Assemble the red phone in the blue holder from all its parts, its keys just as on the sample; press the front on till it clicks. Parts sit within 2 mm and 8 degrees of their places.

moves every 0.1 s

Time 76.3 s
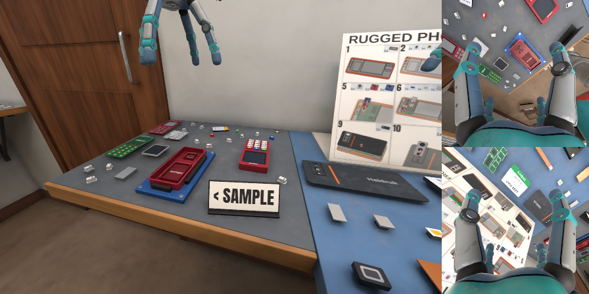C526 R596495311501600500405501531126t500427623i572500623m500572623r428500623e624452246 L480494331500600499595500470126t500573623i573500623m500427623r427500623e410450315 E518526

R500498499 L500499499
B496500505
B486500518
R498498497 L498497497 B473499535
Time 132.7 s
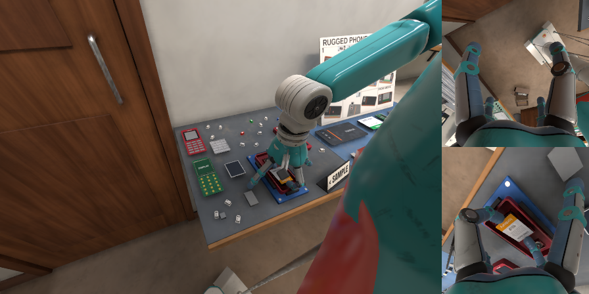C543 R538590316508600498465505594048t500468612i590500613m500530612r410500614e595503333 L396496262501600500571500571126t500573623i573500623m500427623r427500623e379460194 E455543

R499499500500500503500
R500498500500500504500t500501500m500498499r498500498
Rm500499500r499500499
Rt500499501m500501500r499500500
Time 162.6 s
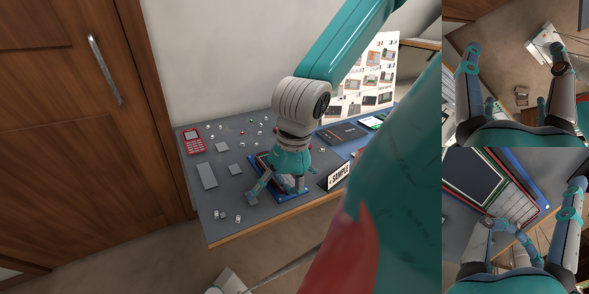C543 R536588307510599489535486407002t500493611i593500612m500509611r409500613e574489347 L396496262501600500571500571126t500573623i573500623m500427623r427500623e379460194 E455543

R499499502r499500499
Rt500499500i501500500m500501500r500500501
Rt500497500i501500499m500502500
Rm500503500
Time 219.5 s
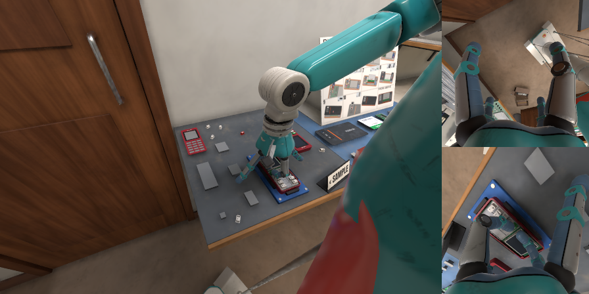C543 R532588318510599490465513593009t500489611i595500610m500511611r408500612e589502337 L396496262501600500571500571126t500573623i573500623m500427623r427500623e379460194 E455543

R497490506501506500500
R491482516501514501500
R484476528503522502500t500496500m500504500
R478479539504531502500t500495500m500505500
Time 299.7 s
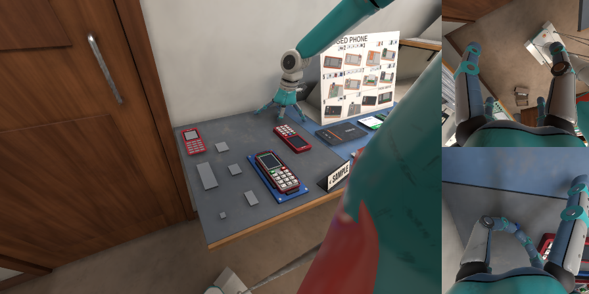C543 R558593389501600500472500404002t500492611i594500610m500508611r406500610e580486346 L396496262501600500571500571126t500573623i573500623m500427623r427500623e379460194 E455543

R500481499e504484501
R499476496500499500500i500500499e506477500
R496479487499496500500
R494487475498493500500
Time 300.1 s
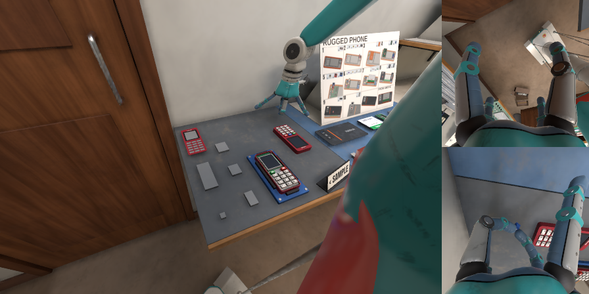C543 R557585386501600500475500403002t500492611i593500612m500508611r406500611e583478345 L396496262501600500571500571126t500573623i573500623m500427623r427500623e379460194 E455543

R490493461498490499500
R486497448497487499500
R483498442496485499500i503500497
R483499439496484499500
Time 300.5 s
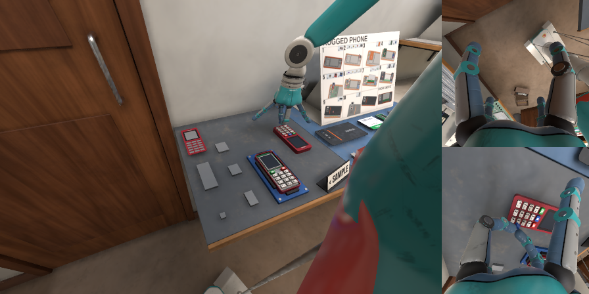C543 R550584365502600496493496400002t500492611i591500613m500508611r406500611e586473344 L396496262501600500571500571126t500573623i573500623m500427623r427500623e379460194 E455543

R482499439496484499500
R482499439496484499500
R483499440497484498500e489506505
R483499440497484498500e482510507
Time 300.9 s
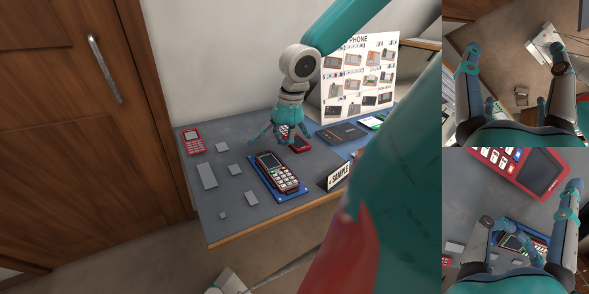C543 R542584338506599492518491402002t500492611i591500613m500508611r406500611e584474345 L396496262501600500571500571126t500573623i573500623m500427623r427500623e379460194 E455543

R485499448497486498500t500501499e483514506
R488500458497489499500e483514505
R493501472498493499500e488512503
R496502486
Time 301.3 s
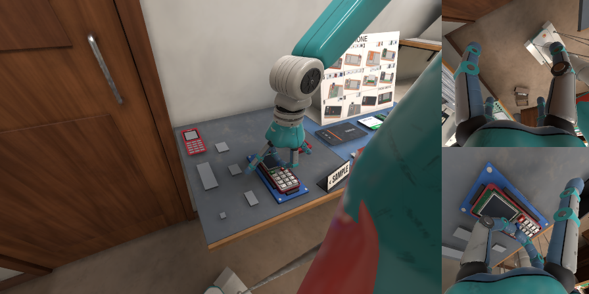C543 R537584320510599490534487407002t500492611i591500613m500508611r406500611e577479347 L396496262501600500571500571126t500573623i573500623m500427623r427500623e379460194 E455543

R499502494500499500500
hold
hold
hold
R500502500
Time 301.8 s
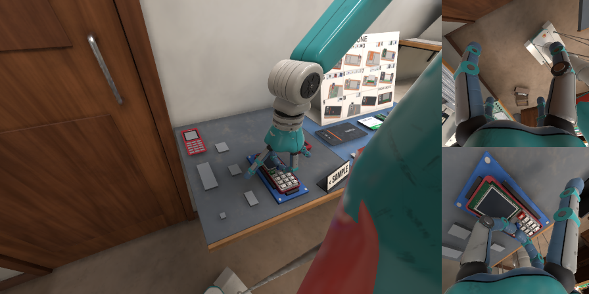C543 R536585319510599490535487407002t500492611i591500613m500508611r406500611e576481347 L396496262501600500571500571126t500573623i573500623m500427623r427500623e379460194 E455543

R500505500
R501506500
R502505499
R502503499
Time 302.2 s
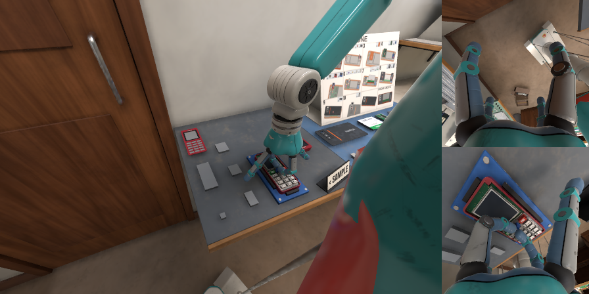C543 R537588319510599490535487407002t500492611i591500613m500508611r406500611e576483347 L396496262501600500571500571126t500573623i573500623m500427623r427500623e379460194 E455543

R501501499
R499500499
R497500499
R497499501
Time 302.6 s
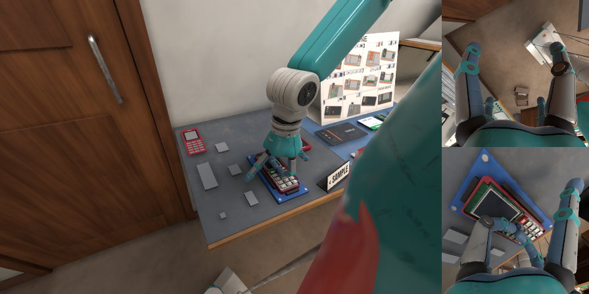C543 R536589319510599490535487407003t500492611i591500613m500508611r406500611e575484348 L396496262501600500571500571126t500573623i573500623m500427623r427500623e379460194 E455543

R498499502i503500497
Ri501500499m500499500
Rt500499500i501500500m500501500
Rt500497500m500502500
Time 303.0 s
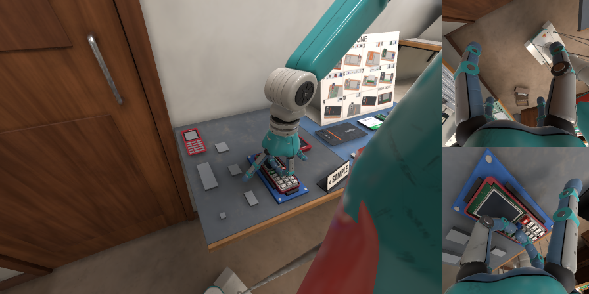C543 R536589319510599490535487407003t500492611i589500614m500508611r406500611e574484348 L396496262501600500571500571126t500573623i573500623m500427623r427500623e379460194 E455543

Rm500503500
hold
Ri503500497r499500499
Ri504500497r498500498
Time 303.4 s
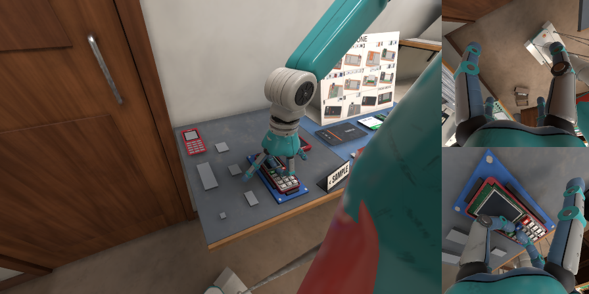C543 R535589319510599490535487407008t500489611i591500613m500511611r406500611e574484348 L396496262501600500571500571126t500573623i573500623m500427623r427500623e379460194 E455543

Ri504500496
hold
Ri501500499r497500497
R500498499i502500498
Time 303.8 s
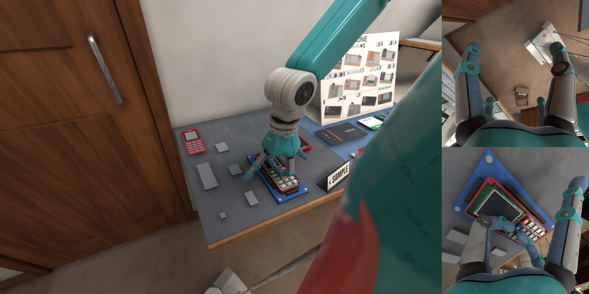C543 R535589319510599490535487407009t500489611i593500612m500511611r406500611e574484348 L396496262501600500571500571126t500573623i573500623m500427623r427500623e379460194 E455543

R499494498500502500500i502500498
R498490497500507500500i503500497
R493485492501518501500
R488482486502529502500t500496501m500504500
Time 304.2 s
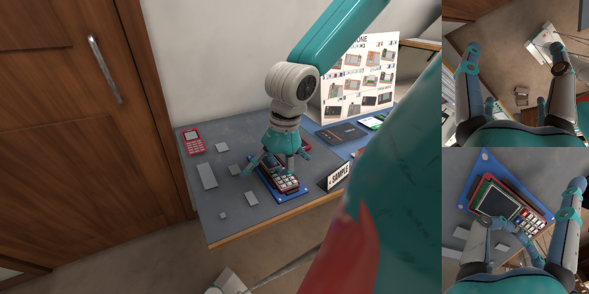C543 R534586318509599489527487405009t500489611i592500612m500511611r406500611e576482347 L396496262501600500571500571126t500573623i573500623m500427623r427500623e379460194 E455543

R484487482503539501500t500493501m500507500
R481495479504546501500t500494500m500506500
R479498477504549500500
R479499477504550499500
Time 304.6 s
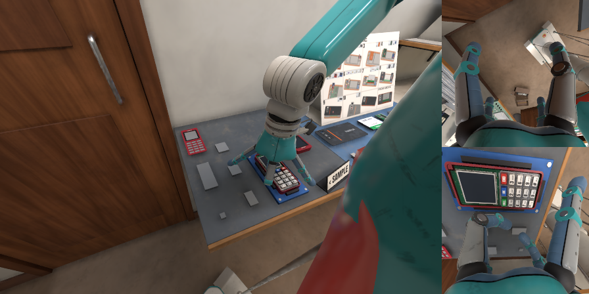C543 R525582309500600492458493409021t500483611i592500612m500517611r406500611e576490346 L396496262501600500571500571126t500573623i573500623m500427623r427500623e379460194 E455543

R479499476504550499500
R480499477504548499500
R482499480503542498500e482532492
R485499484502535498500e482526492
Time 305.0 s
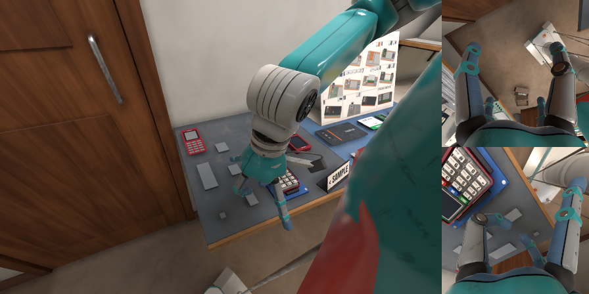C543 R516582299499600499409499458022t500483611i592500612m500518611r406500611e570505343 L396496262501600500571500571126t500573623i573500623m500427623r427500623e379460194 E455543

R490501490502523499500
R496502495501512499500
R499501498
hold
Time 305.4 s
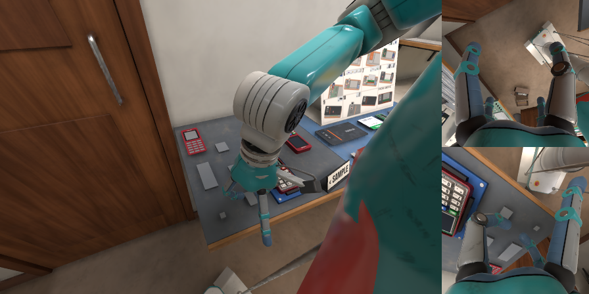C543 R513583297501600501402501480022t500483611i592500612m500518611r406500611e566510341 L396496262501600500571500571126t500573623i573500623m500427623r427500623e379460194 E455543

hold
R501499499
R501499500t500504500m500495500r498500498
R498497503500501500500t500505500
R494495508500502500500t500505500m500495500
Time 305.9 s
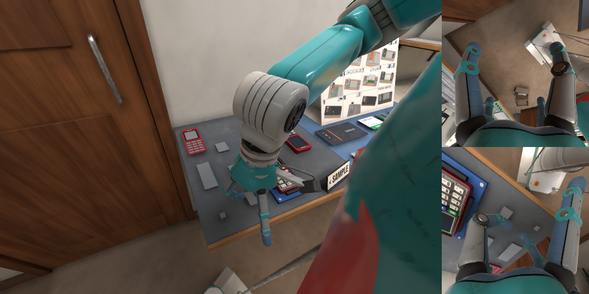C543 R513582297501600501402501481016t500486611i592500612m500515612r406500611e566510341 L396496262501600500571500571126t500573623i573500623m500427623r427500623e379460194 E455543

R486496521500504500500t500500499m500498499
R477498535500506500500t500500499i503500497m500498499r498500498
R470499547500508500500r497500497
R466499553500509500500t500501500r498500498
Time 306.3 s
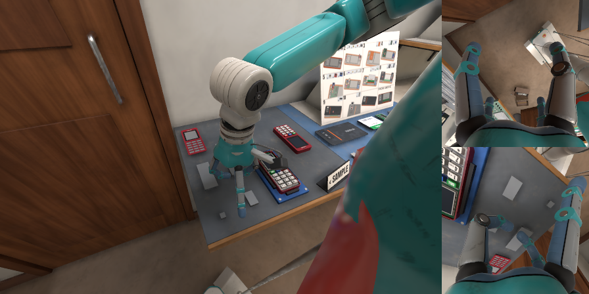C543 R504582312501600501401501489012t500487610i592500612m500512611r407500612e563505344 L396496262501600500571500571126t500573623i573500623m500427623r427500623e379460194 E455543

R463499555500510501500i503500498
R463499555500510501500r498500498
R463498555501510500500
R464499554501510500500i501500499
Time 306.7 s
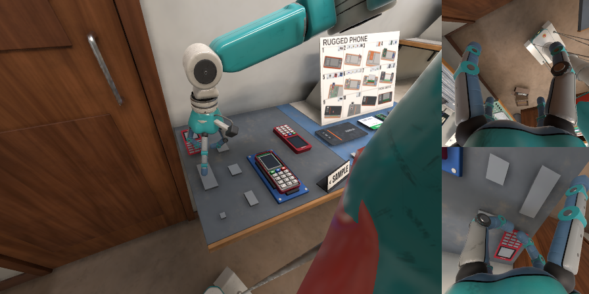C543 R487582336501600500400501505011t500488610i594500610m500512611r408500612e554503345 L396496262501600500571500571126t500573623i573500623m500427623r427500623e379460194 E455543

R468505549500508500500
R475511540500507500500i499500501e470504495
R484511526501505501500
R492509513
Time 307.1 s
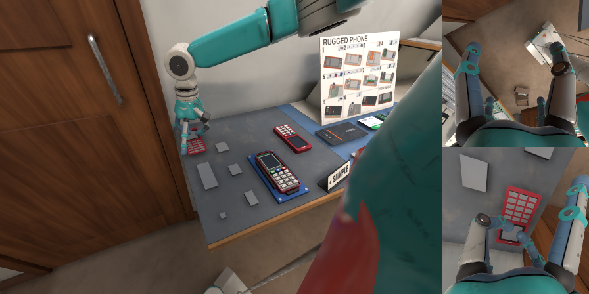C543 R476586354501600500401501515011t500488610i594500610m500512611r408500613e541505343 L396496262501600500571500571126t500573623i573500623m500427623r427500623e379460194 E455543

R498505504501501500500i500500499
hold
hold
R501504500
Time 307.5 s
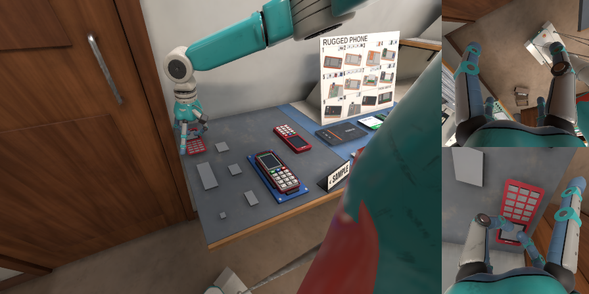C543 R475587355501600500401501516011t500488610i591500613m500512611r408500613e540505342 L396496262501600500571500571126t500573623i573500623m500427623r427500623e379460194 E455543

R501510500
R501511500
R501509500
R500507499
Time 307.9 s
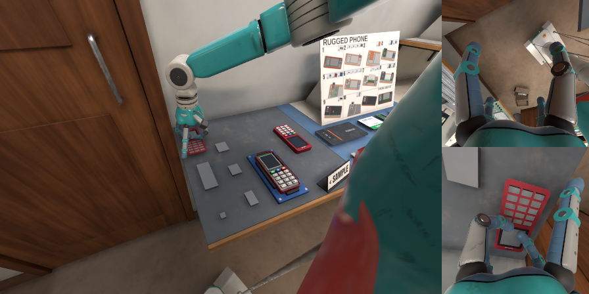C543 R475592356501600501401501516011t500488610i591500613m500512611r408500613e539508341 L396496262501600500571500571126t500573623i573500623m500427623r427500623e379460194 E455543

R500504499
R501501499
R502500497
R503500495
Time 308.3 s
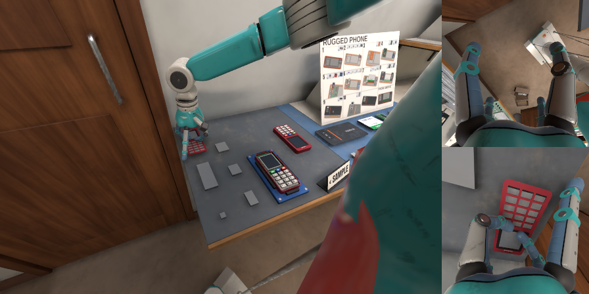C543 R475593355501600501401500516010t500488610i591500613m500511610r408500613e538509341 L396496262501600500571500571126t500573623i573500623m500427623r427500623e379460194 E455543

R504500493
R504500492
R504500492
R503500494
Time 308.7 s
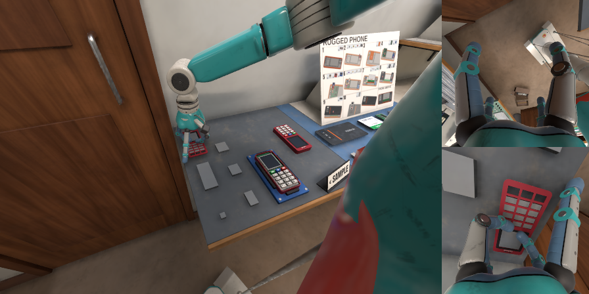C543 R476593353500600501401500516010t500488610i591500613m500511610r408500613e540509341 L396496262501600500571500571126t500573623i573500623m500427623r427500623e379460194 E455543

R503500496
R502496497
R501492498
R499489500500498500500t500499501i506500495m500502501
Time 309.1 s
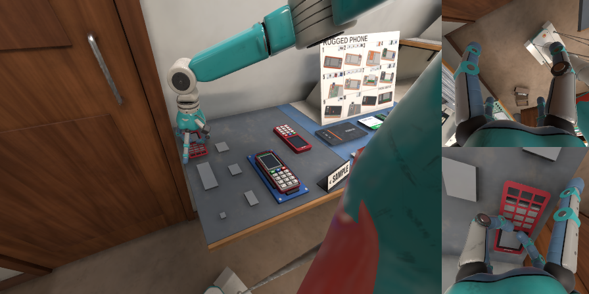C543 R477592351501600501401501516010t500488610i591500613m500511610r408500613e541508341 L396496262501600500571500571126t500573623i573500623m500427623r427500623e379460194 E455543

R498488500500493500500t500496501m500504501r495500495
R494487501499485500500t500495501i506500495m500506501r494500495
R489487502498477500500i503500498m500505500
R487491502498473500500r497500497
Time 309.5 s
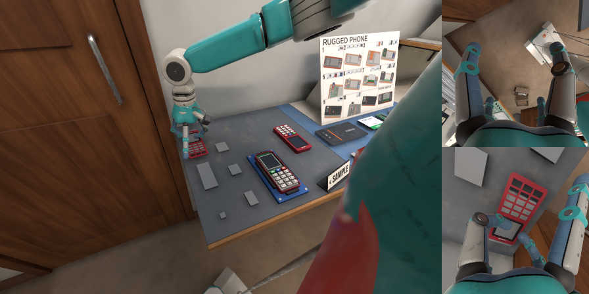C543 R473587352501600499400501494019t500483611i596500609m500516611r405500610e539506342 L396496262501600500571500571126t500573623i573500623m500427623r427500623e379460194 E455543

R488496501498473500500t500499500
R492500501499481500500r499500499
R496502500500490500500r498500498
R499501499500496500500r498500498
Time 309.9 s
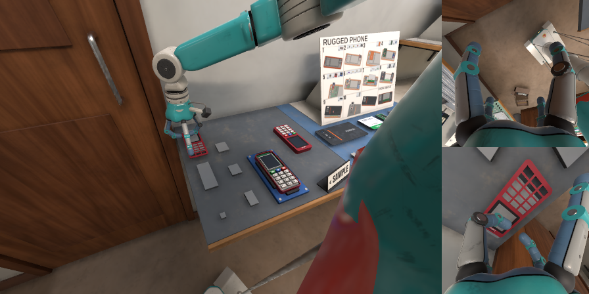C543 R470583350502600497406501465022t500483611i596500609m500518611r406500611e534501339 L397492259501600500570500571126t500573623i573500623m500427623r427500623e380456191 E455543

Rr497500497
hold
Rr498500498
R501499500t500504500m500496500r497500497
R501504499t500502499i499500501m500498499r498500498
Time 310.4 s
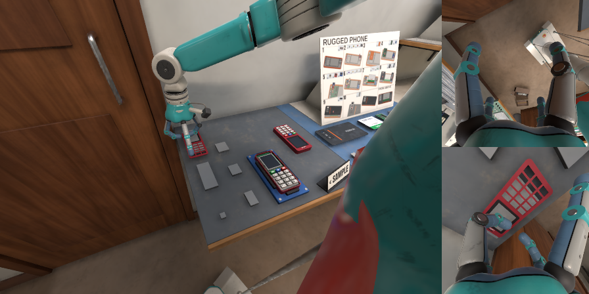C543 R470588353502600497406501465019t500484611i596500608m500516611r407500611e534506341 L396496262501600500571500571126t500573623i573500623m500427623r427500623e379460194 E455543

R500509499t500503500i501500500m500497500r497500497
R500510499t500501499i499500501m500498499r497500498
R501509498i497500502r498500499
R501507498i499500500r497500497
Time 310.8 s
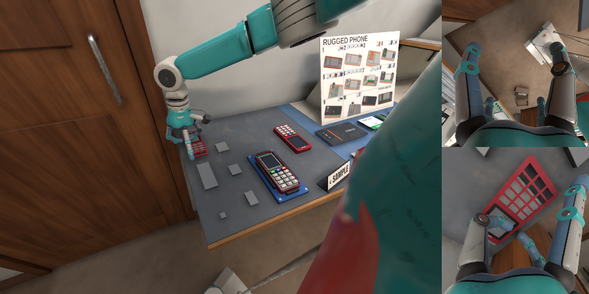C543 R470593352502600497406501465015t500486610i593500611m500514610r406500610e532508339 L396496262501600500571500571126t500573623i573500623m500427623r427500623e379460194 E455543

R501504500t500501500i500500499m500499500r500500499
Rt500500501i504500497r498500498
R500499499t500501500i503500498m500499500r499500499
Rt500502501i504500496m500498501r496500496
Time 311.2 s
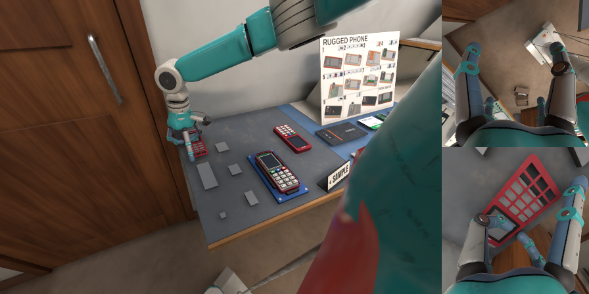C543 R470594352502600497406501465014t500486611i594500611m500513610r408500612e532509339 L396496262501600500571500571126t500573623i573500623m500427623r427500623e379460194 E455543

Rt500504501i503500497m500496501
Rt500504501m500496501
Rt500505500m500495500
Rt500505500m500495500
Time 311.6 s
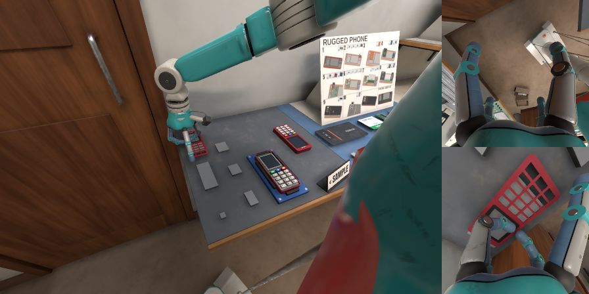C543 R470593352502600497406501465005t500491611i596500609m500510612r407500612e532509339 L396496262501600500571500571126t500573623i573500623m500427623r427500623e379460194 E455543

Rt500500499m500499499
Rt500501498i498500502m500497497r498500498
Ri497500503r499500499
Rt500503499i496500503m500497498
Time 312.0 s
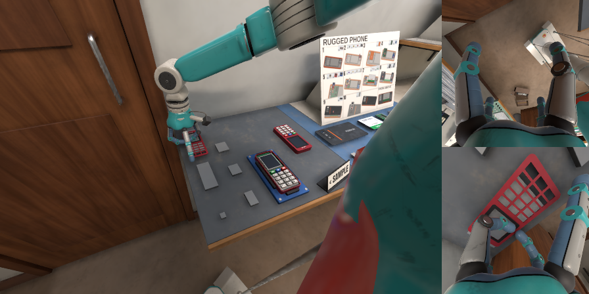C543 R470594352502600497406501465005t500491611i594500610m500509611r409500613e532509339 L396496262501600500571500571126t500573623i573500623m500427623r427500623e379460194 E455543

Ri496500503r499500499
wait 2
R500498499
R500496500t500502499i499500501m500496498
R501492500e501493504
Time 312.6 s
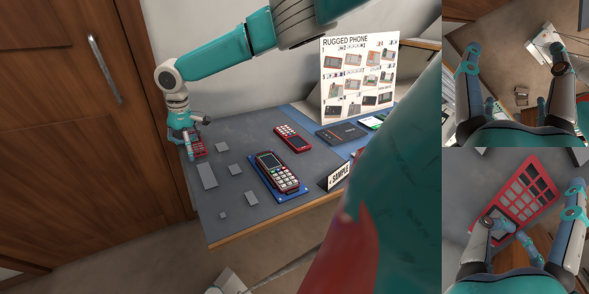C543 R469593352502600497406501465005t500491612i591500613m500510612r410500614e532509339 L396496262501600500571500571126t500573623i573500623m500427623r427500623e379460194 E455543

R501487500
R501482500
R502477498
R508476496
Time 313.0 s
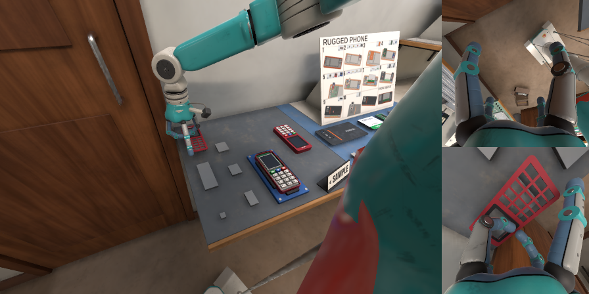C543 R470586352502600497406501465005t500491612i590500613m500509612r410500614e534504342 L396496262501600500571500571126t500573623i573500623m500427623r427500623e379460194 E455543

R516477492
R531480484
R546485477
R555491472
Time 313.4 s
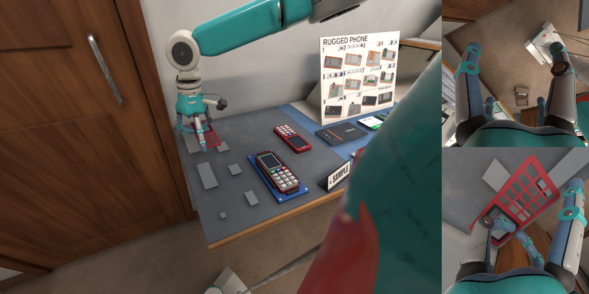C543 R483574344502600498407501465005t500491612i590500613m500509612r410500614e550494345 L397492259501600500570500571126t500573623i573500623m500427623r427500623e381456191 E455543

R559495469
R560497469
R560498469e548485496
R558499469e544482494
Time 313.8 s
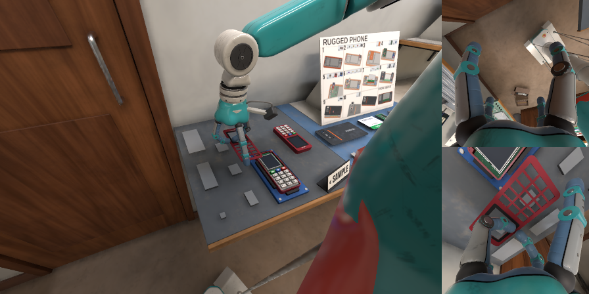C543 R509577332501600498406501465005t500491612i590500613m500509612r410500614e572493346 L396496262501600500571500571126t500573623i573500623m500427623r427500623e379460194 E455543

R554499471500499500500e540485491
R543499478
R529499485
R515501492499500499500
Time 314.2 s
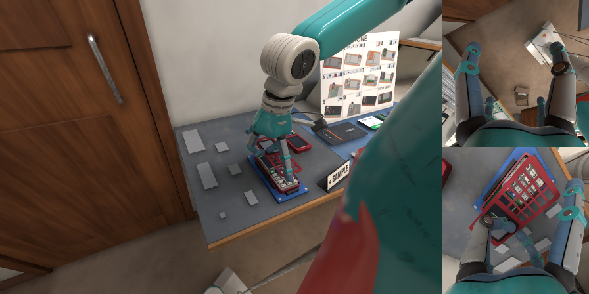C543 R527577323501600498407500464005t500491612i590500613m500509612r410500614e586488343 L396496262501600500571500571126t500573623i573500623m500427623r427500623e379460194 E455543

R505505497
R502513499
R501519500
R500517500
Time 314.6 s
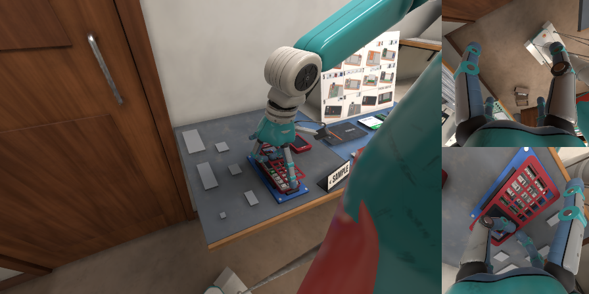C543 R529582322502600497407501464005t500491612i590500613m500509612r410500614e586491342 L396496262501600500571500571126t500573623i573500623m500427623r427500623e379460194 E455543

R500511499
R500504499
hold
hold
hold
